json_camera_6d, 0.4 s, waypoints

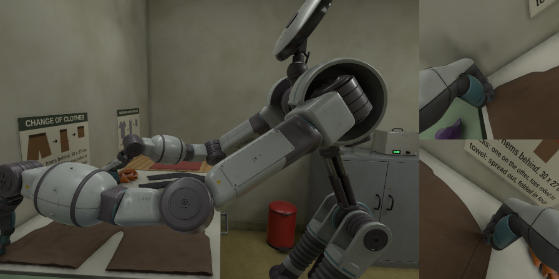R -459 248 1067, 0 99 16, -100 -1 5, 0, tips 22 41 153, 29 61 154, 6 59 153. L -600 309 660, -1 99 16, 100 2 -6, 0, tips 21 -49 152, 30 -59 154, 5 -63 154. Base. Camera 1291, 2 -99 -16
{"right": {"position": [-0.459, 0.248, 1.067], "rotation": [-0.055, 0.157, -0.986, -0.998, -0.006, 0.054], "gripper": 0.000, "thumb": [0.022, 0.041, 0.153], "index": [0.029, 0.061, 0.154], "middle": [0.006, 0.059, 0.153]}, "left": {"position": [-0.600, 0.309, 0.660], "rotation": [0.063, -0.161, 0.985, 0.998, 0.020, -0.060], "gripper": 0.000, "thumb": [0.021, -0.049, 0.152], "index": [0.030, -0.059, 0.154], "middle": [0.005, -0.063, 0.154]}, "base": [0.000, 0.000, 0.000]}

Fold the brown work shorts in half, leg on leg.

{"right": {"position": [-0.453, 0.229, 1.065], "rotation": [-0.055, 0.163, -0.985, -0.998, -0.031, 0.050], "gripper": 0.000, "thumb": [0.025, 0.076, 0.138], "index": [0.028, 0.037, 0.142], "middle": [0.007, 0.049, 0.148]}, "left": {"position": [-0.587, 0.283, 0.654], "rotation": [0.062, -0.160, 0.985, 0.998, 0.037, -0.057], "gripper": 0.000, "thumb": [0.026, -0.082, 0.137], "index": [0.028, -0.038, 0.143], "middle": [0.007, -0.051, 0.148]}, "base": [0.000, 0.000, 0.000]}
